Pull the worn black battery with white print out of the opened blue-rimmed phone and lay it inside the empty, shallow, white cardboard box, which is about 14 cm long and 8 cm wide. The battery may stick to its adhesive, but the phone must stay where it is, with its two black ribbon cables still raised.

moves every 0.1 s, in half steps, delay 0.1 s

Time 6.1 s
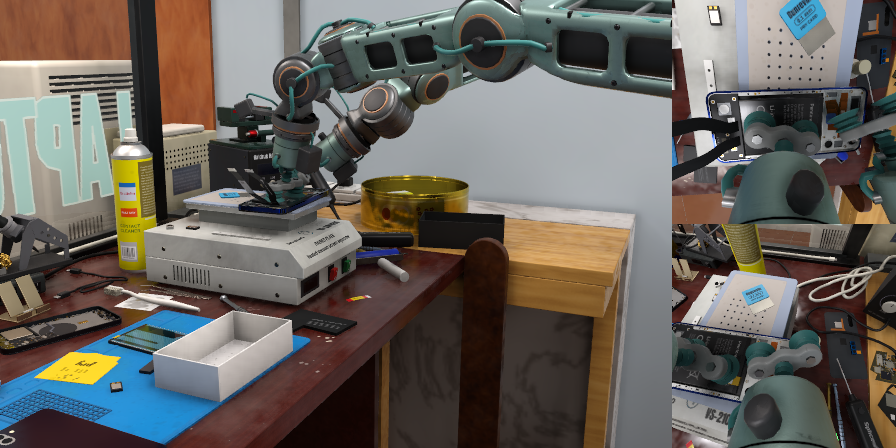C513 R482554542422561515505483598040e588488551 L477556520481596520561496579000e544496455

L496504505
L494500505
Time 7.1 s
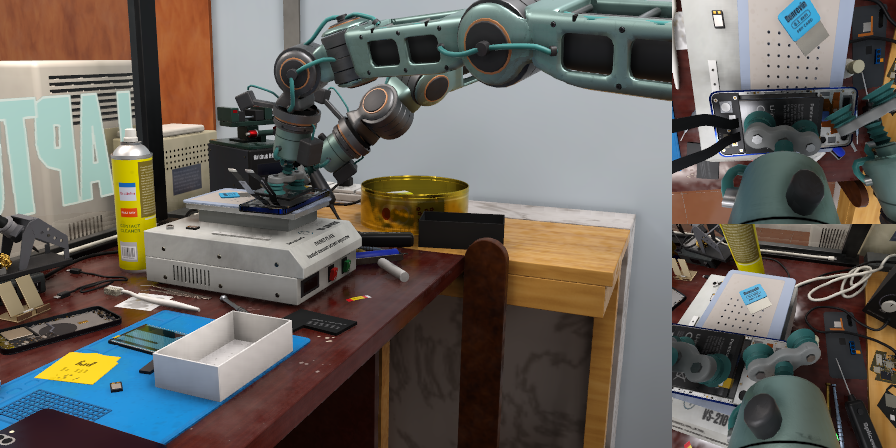C513 R482554542422561514506484599040e589489552 L478553520481596520561496579000e545498457

hold
R506492499 L489486504503500502500
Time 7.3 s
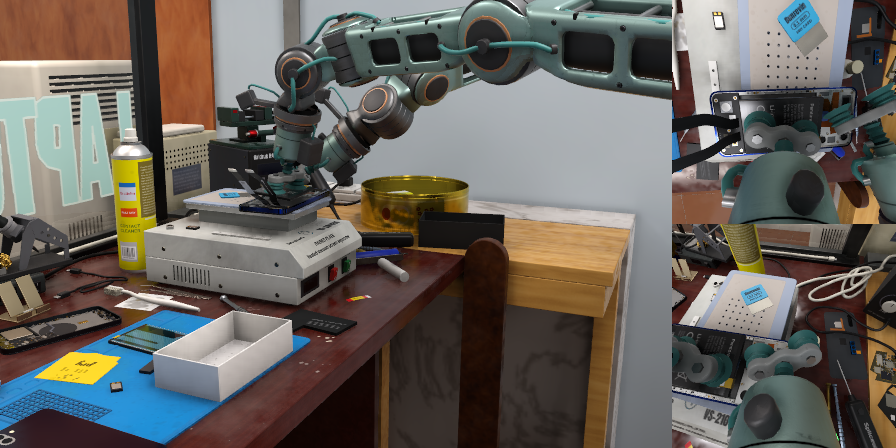C513 R482554542422561514505484599040e589489552 L478553520480596520561496579000e545497457

R514478498 L487466500508500506500
R527460498 L488446493513500515500
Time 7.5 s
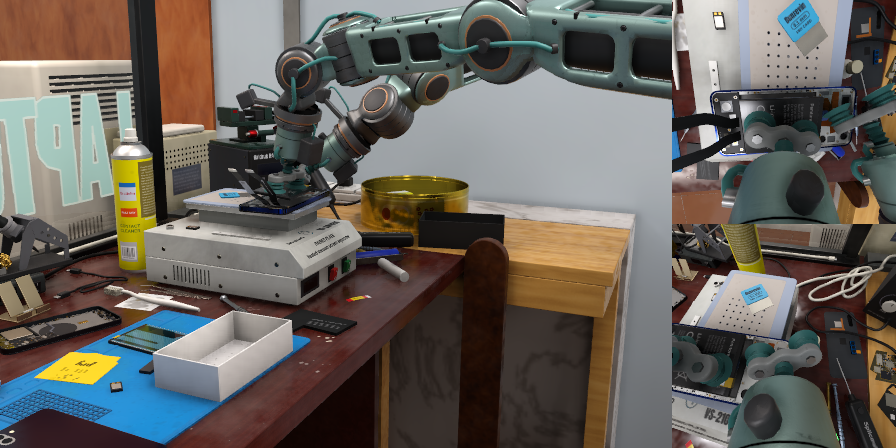C513 R482554542422562514505484599040e589489552 L477552520480596521561496579000e545496457

R536448500 L491436483519500522500e476382426
R545440504493506500500 L490432460522502527500
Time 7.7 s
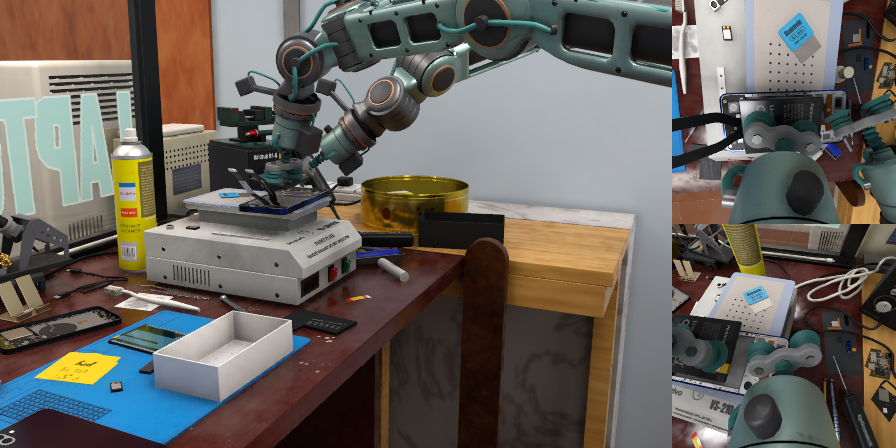C513 R485550542422561514505484599040e591485554 L476547519475594524561496579000e544487453

R550440511483514499500 L489438439525502530500
R549446515481514498500 L486456416525502530500
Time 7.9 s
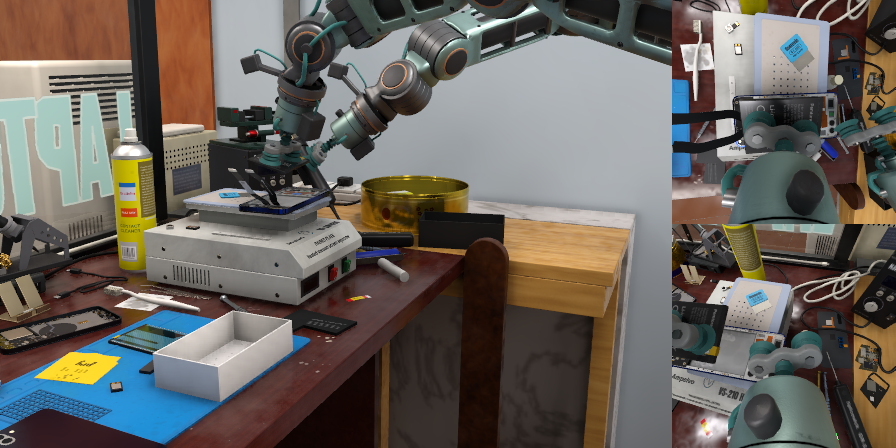C513 R490543543422561514507486599040e596480557 L476539516467589531562496578000e541476443

R544454519483512499500 L486476403524504528500
R534466521486510499500 L485494398520504523500
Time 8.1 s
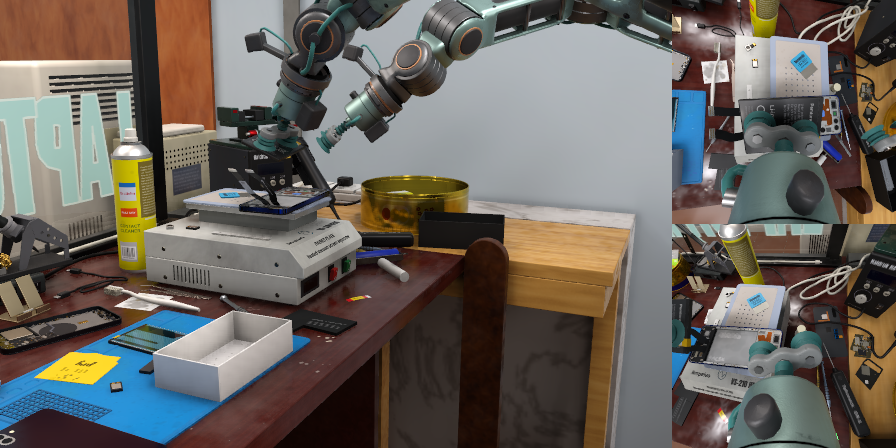C513 R496536544423562514512492599040e601476561 L475533507457582538563496578000e537467428

R525476517488508499500 L483504394514504518500
R512488507 L483514391507504510500
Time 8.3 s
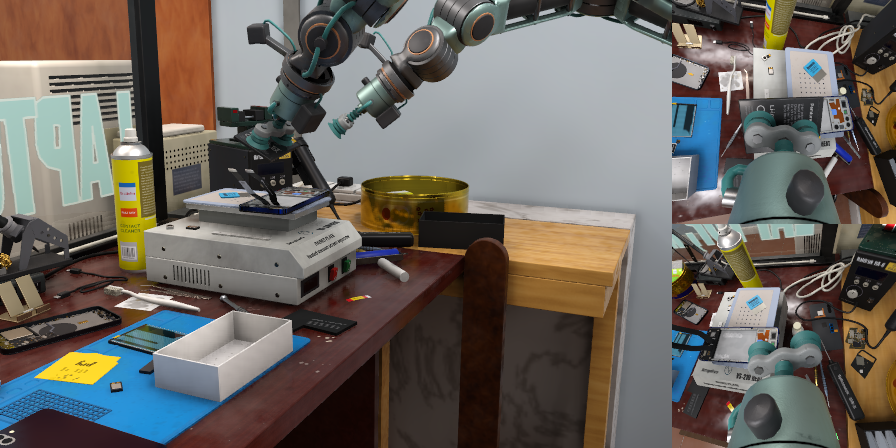C513 R500532546424563514516498599040e605473564 L474532496451575545564496577000e534463413

L483526391
L482540395495502496500
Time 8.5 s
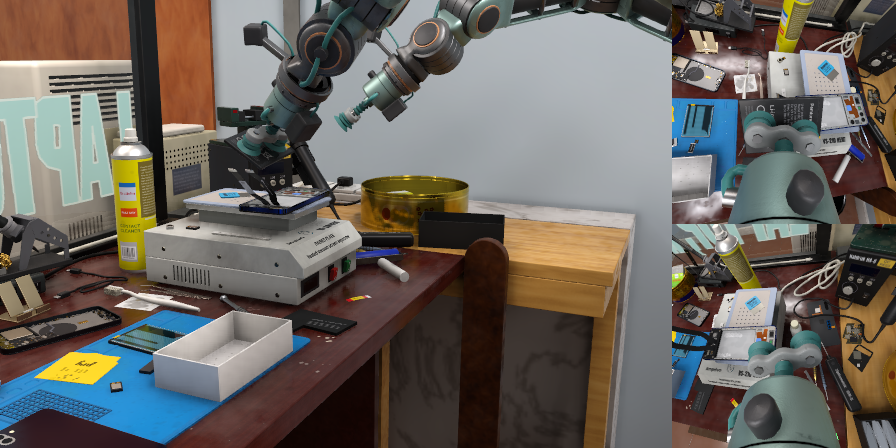C513 R502530547424564514518500598040e607472565 L472532485448571547565497576000e532462401

R495506504 L483554401490502490500
L484564409483502482500
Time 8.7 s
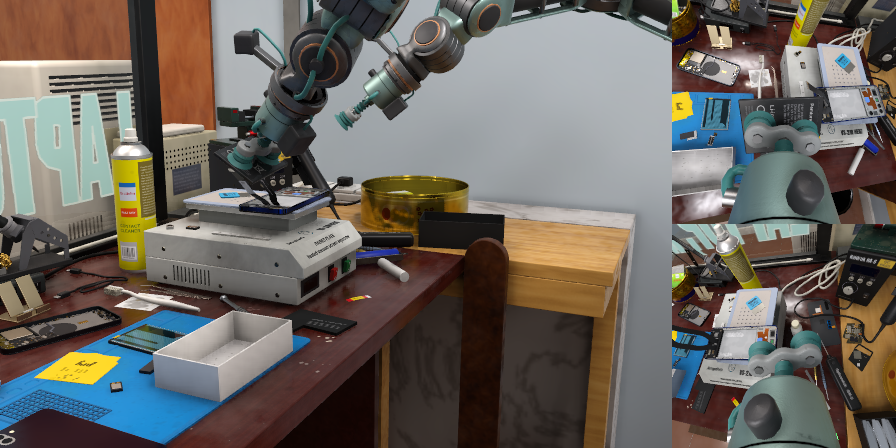C513 R502530547424564514518500598040e607472565 L471536473449572547566498575000e532463392

L485570415480502477500
L486570423478502473500
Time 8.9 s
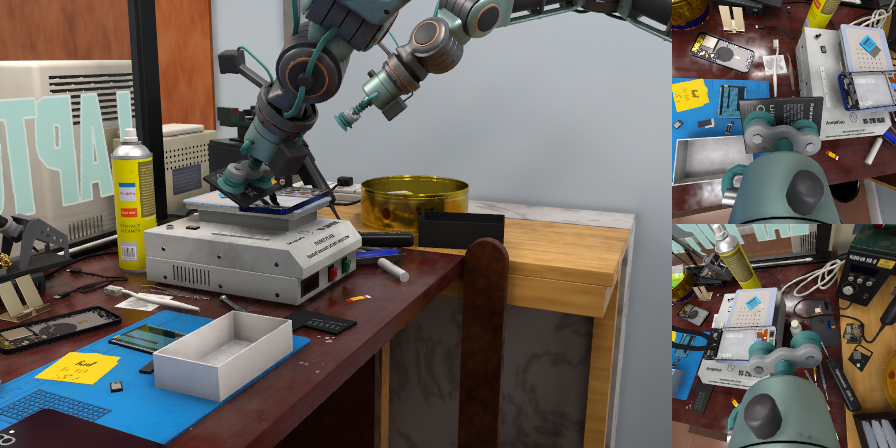C513 R502530547424564514518500598040e607472565 L470542463454578543566498575000e531464386

L488568430476502472500
L490564441475502470500
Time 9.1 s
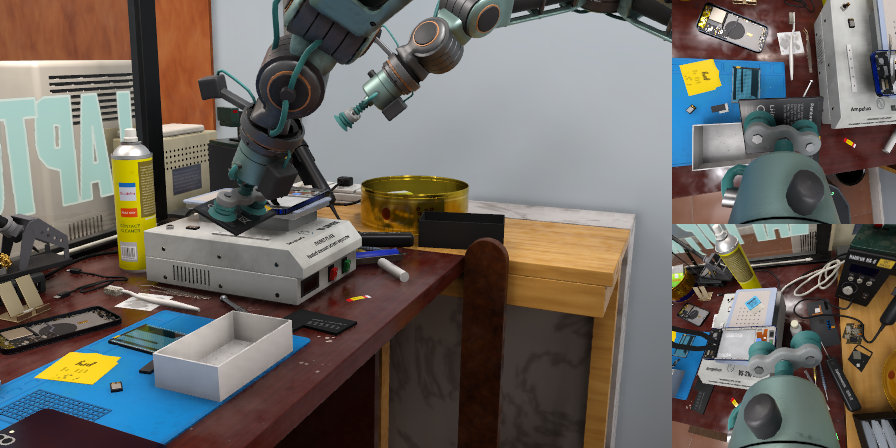C513 R502530547424564514518500598040e607472565 L468549455463585536566497575000e530467386

L490562447476502472500
L490564454481500478500
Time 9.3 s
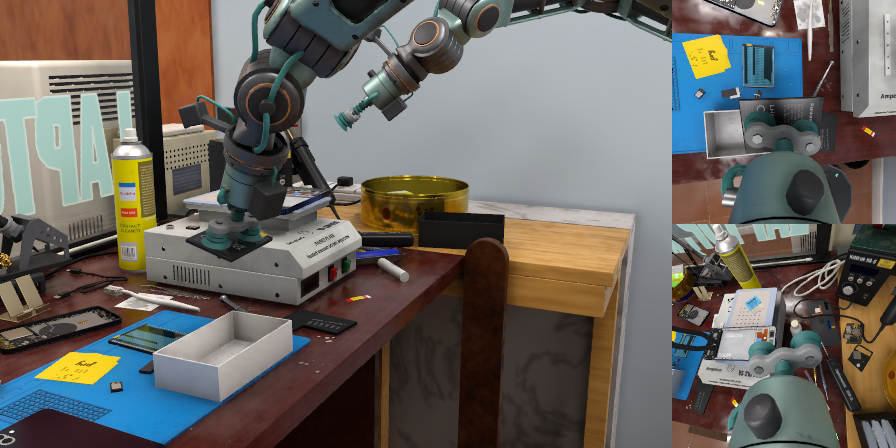C513 R502530547424564514518500598040e607472565 L468556448473592528567497574000e528469388

L492564458487500485500
R498502496 L492558464493502490500
